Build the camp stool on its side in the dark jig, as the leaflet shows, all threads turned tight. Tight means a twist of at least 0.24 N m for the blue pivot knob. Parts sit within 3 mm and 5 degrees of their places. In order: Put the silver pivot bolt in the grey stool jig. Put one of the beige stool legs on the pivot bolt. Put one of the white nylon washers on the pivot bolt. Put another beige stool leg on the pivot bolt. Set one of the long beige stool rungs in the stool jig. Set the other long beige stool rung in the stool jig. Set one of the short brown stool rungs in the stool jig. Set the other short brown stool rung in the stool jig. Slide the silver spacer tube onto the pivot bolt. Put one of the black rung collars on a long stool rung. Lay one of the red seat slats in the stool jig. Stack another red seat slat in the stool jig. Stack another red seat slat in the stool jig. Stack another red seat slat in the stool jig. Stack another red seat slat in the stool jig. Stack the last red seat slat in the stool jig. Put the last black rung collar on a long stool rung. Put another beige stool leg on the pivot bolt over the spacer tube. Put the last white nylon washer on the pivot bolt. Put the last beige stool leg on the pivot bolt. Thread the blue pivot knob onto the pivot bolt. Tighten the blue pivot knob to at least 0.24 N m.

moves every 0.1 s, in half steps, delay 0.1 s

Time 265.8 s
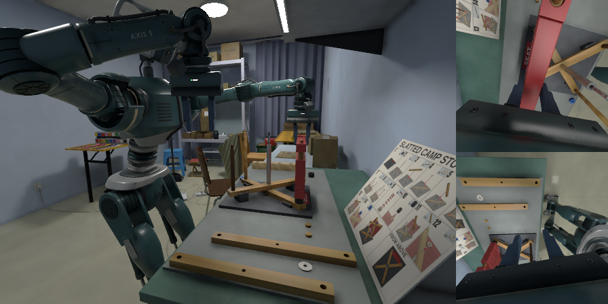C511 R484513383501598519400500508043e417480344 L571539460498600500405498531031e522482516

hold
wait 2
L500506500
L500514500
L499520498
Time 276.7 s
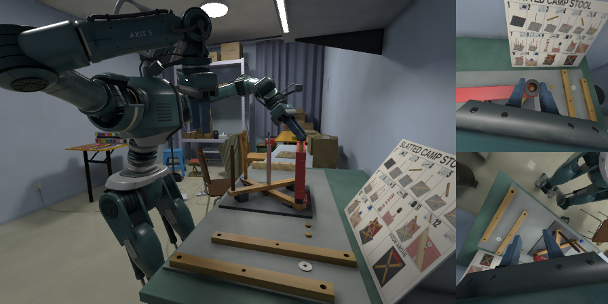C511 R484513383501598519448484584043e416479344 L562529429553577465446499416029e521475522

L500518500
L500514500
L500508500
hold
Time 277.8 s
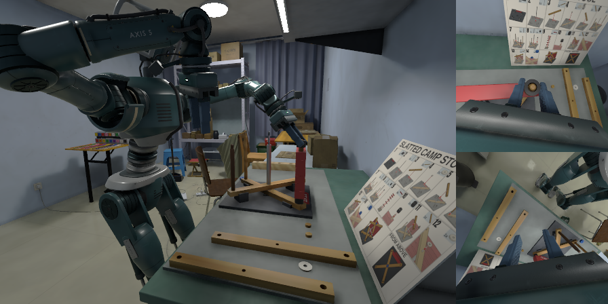C511 R484513383501598519448484584043e416479344 L562534429553577465446499416029e522477521

L500514500
L500512500
hold
L500502500500500500512
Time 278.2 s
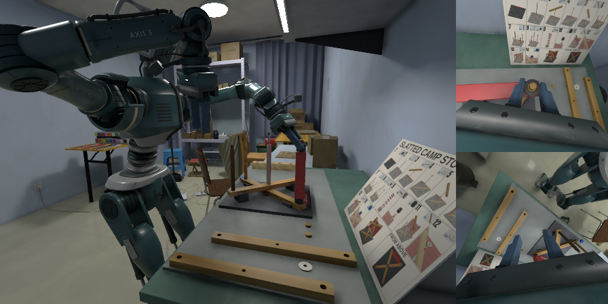C511 R484513383501598519448484584043e416479344 L562537429553577465446499416029e522479521

hold
hold
hold
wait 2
R501504498500498500500 L501492502
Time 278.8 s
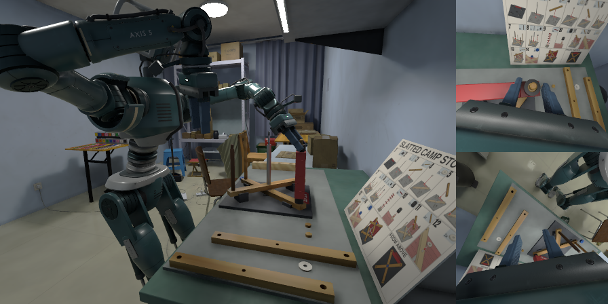C511 R484513383501598519448484584043e416479344 L562537429553577465446499416041e522479521

R503508497500494500500 L499480502
R505514494498486501500 L496462509502500501500
R506520492498480501500 L493450519503500503500
R507530490498472501500 L483448540505500509500
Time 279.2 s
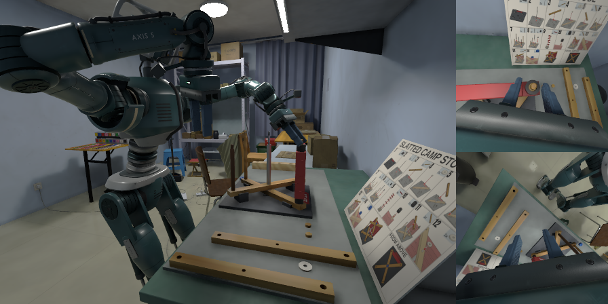C511 R485515382499598519442484580043e417479344 L562531430552578466446500416041e522477522

R511536486498468499500 L473458564508500514500
R513538486496464499500 L467468587511500518500e490470567
R512538484496462499500 L463480600514500519500
R512540484498462499500 L460486605514500521500
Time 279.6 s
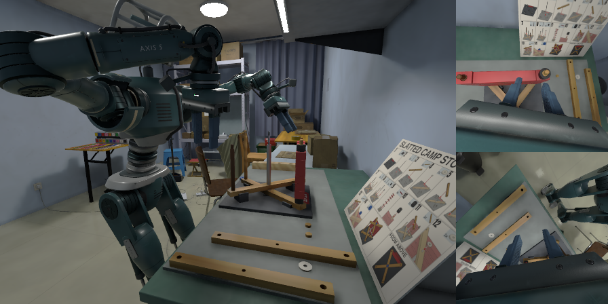C511 R487523379495599516425486564043e420481344 L556522445544585471446499416041e520470533

R512540484498464499500 L458488606514500521500
R514540483498464499500 L458488606514500521500
R512540484497462497500e513502502 L458488606515500523500
R512540484497462497500 L459490608515500523500
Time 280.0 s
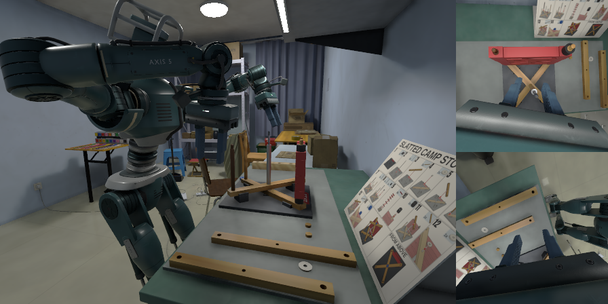C511 R490531376492599512410488541043e423483344 L547520467531593480446500416041e516468550

R514538483497462497507 L457490608515500523500
R514540483498462499500 L457490608515498523500e464502571
R514540483498462499500 L459488608515498523500e461504568
R514540483497464497500 L460490605514500521500e462512563
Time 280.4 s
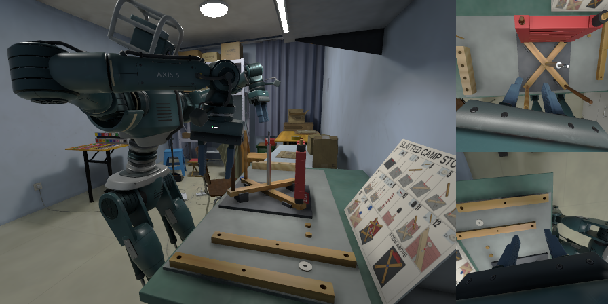C511 R493540372491599508402490515050e426485345 L539517490516598489447500415041e510469566

R512540484497464497500 L461490601512500521500e461514559
R514540485499462496500 L466492585511500518500
R514540483499462496500 L472494569510500514500
R516540483499462496500 L482496547507500510500
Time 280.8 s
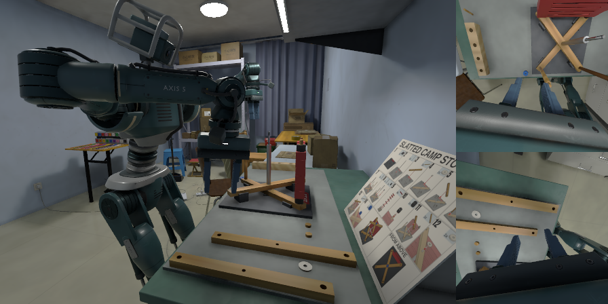C511 R496549369491600504401492487050e428487345 L531515509503600497446500416041e502472578

R514540483499462496500 L489496528504498507500
R514540485499462498500 L496498514503498503500
R514540485499464498500
R514540485499464496500
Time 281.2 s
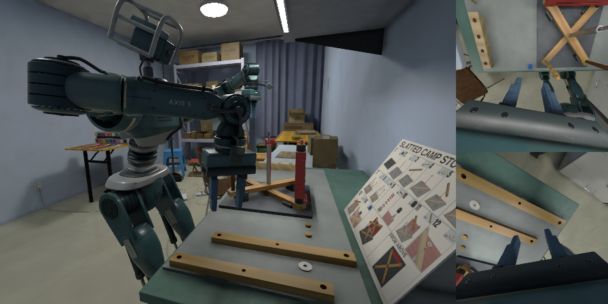C511 R499557366492600501408493460050e431490345 L529514514499600500447500415041e499473582

R514540483501462496500
R514538483501462496500e514506504
R514540485501462498500
R516538485501462496500
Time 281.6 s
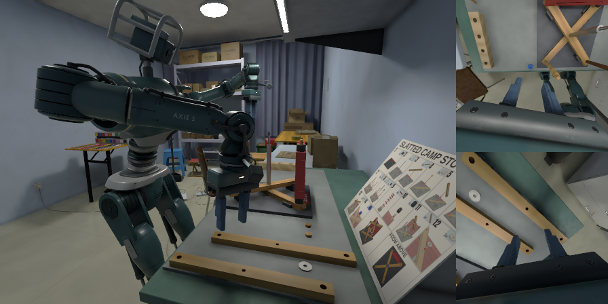C511 R502566362495600499423495437050e433493346 L529514514499600500447500415041e499473582

R514540485501462496500
R514540485501464498500
R514540485501464498500
R514538485501464498500
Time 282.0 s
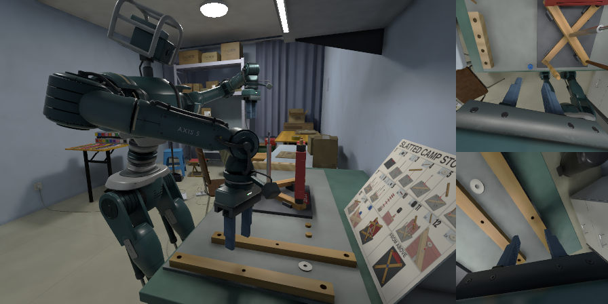C511 R505574359497600499443497418050e435496347 L529514514499600500447500415041e499473582

R513536488501464498500
R511534488501470498500
R510530491501476498500
R507522494501484498500
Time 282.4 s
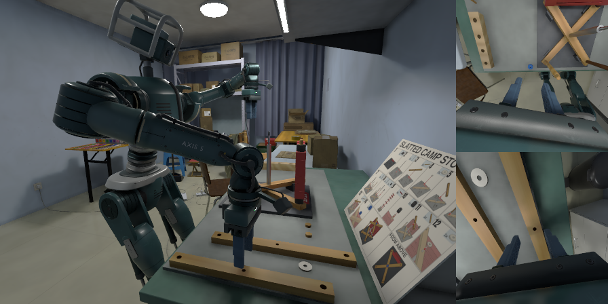C511 R508582357499600499464499407050e438500348 L529514514499600500447500415041e499473582

R503514497502490499500
R501506498500496500500
hold
hold
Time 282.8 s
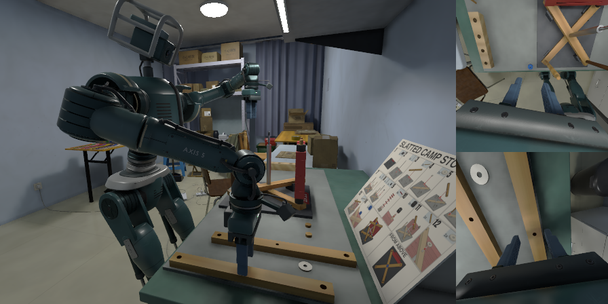C511 R509584356499600500470500405050e439501348 L529514514499600500447500415041e499473582

hold
hold
R500500500
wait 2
R497506497
R494514495501500498500
R494524493
R494532495499502498500
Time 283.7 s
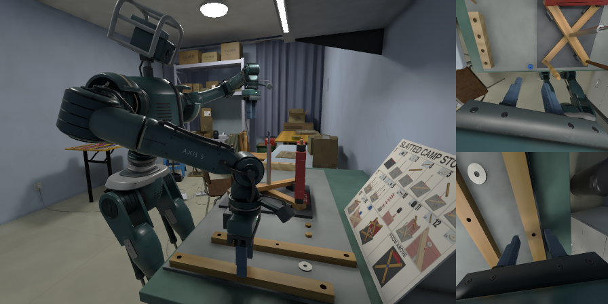C511 R508586356500600500470500405050e438502348 L529514514499600500447500415041e499473582

R498528499
R500518500e505502503
R500508500e502496501
hold
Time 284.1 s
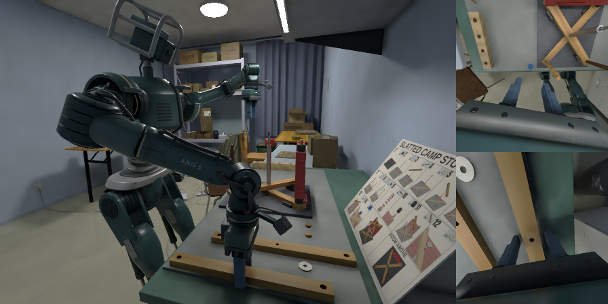C511 R507591355501600500469500405050e439504349 L529514514499600500447500415041e499473582

hold
R500500500500500500460
R500500500500500500460
R500500500500500500460
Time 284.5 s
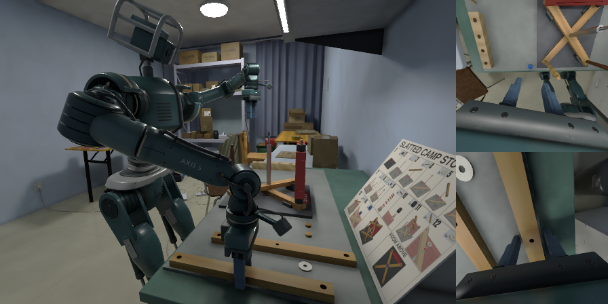C511 R507592355501600500469500405044e439504349 L529514514499600500447500415041e499473582

R500500500500500500465
hold
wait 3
R501492502
R502482508500498500500
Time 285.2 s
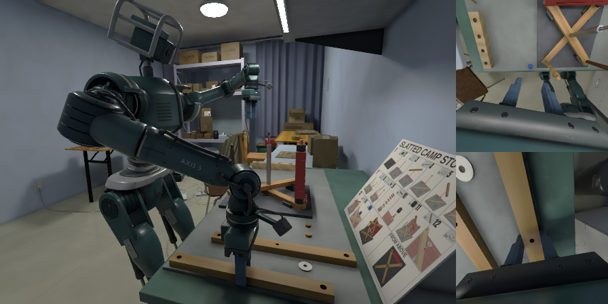C511 R507592355501600500469500405032e439504349 L529514514499600500447500415041e499473582

R505464517500496500500
R509450531500494500500
R516436547500492500500
R518430561500488500500
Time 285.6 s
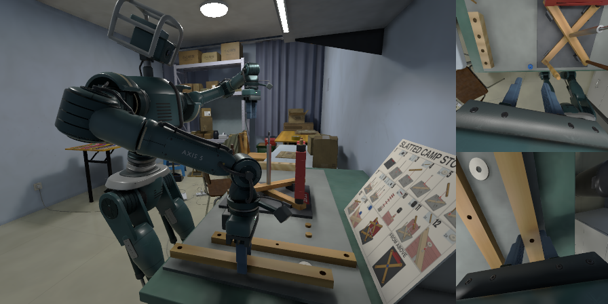C511 R508585359501600500472500404032e439501348 L529514514499600500447500415041e499473582

R521426571500486500500e521468506
R522424575501486502500e531466512
R522422577501486502500e534470515
R522424575500486500500e532466518
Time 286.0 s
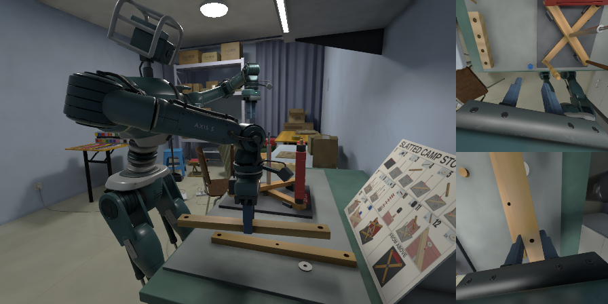C511 R513569373501600499481500402032e443495350 L529514514499600500447500415041e499473582

R522426575500486500500
R522424575500486500500
R524422574500486500500
R522424575500486500500
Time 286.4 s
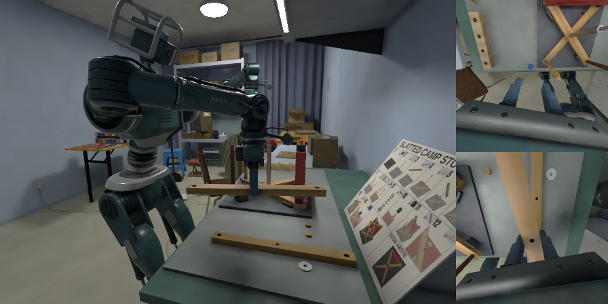C511 R517553389501600499491499400032e450488354 L529514514499600500447500415041e499474581

R522422575501486502500
R522422575501486502500e543460542
R524422574500486500500e543458546
R524426576500486500500e542462550
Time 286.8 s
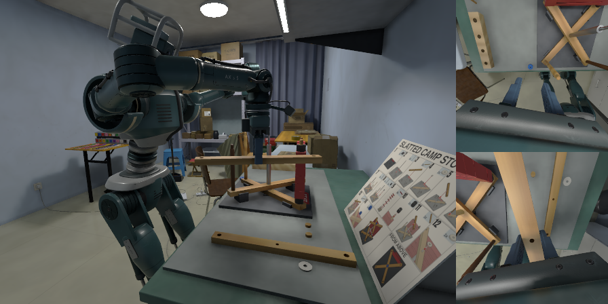C511 R522537405500600499501499400032e460481362 L529514514499600500447500415041e499474582

R523436579500484500500e543468556
R525446586500484500500e543472562
R527466594500482500500e548482571
R532482601502480499500e550490579
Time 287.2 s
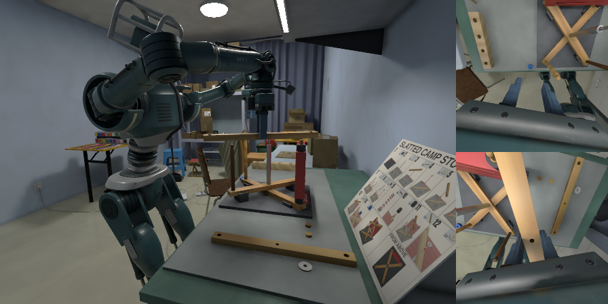C511 R527523422500600499512499401032e469473374 L529514514499600500447500415041e499473582

R532492603500482500500e546496585
R532494603500482500500e543498592
R530492602500480500500e536500594
R530492595501482498500e529500592
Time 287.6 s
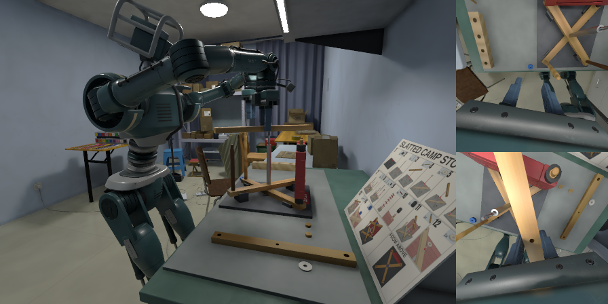C511 R533520444499600499526499403032e479472392 L529514514499600500447500415041e499473582

R524496583501484498500e520500582
R519500565500488500500
R513502544500492500500
R510502526
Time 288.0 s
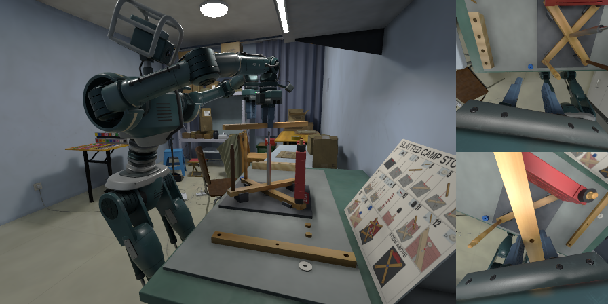C511 R538520462499600499537499407032e484472410 L529514514499600500447500415041e499473582

R505500511502498499500
hold
hold
hold
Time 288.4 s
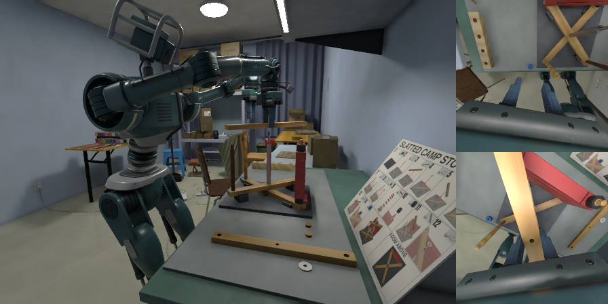C511 R540520465500600500540500408032e485473415 L529514514499600500447500415041e499473582

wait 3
R502508499499500498500
R504516499499502498500
R502518499
R502518499
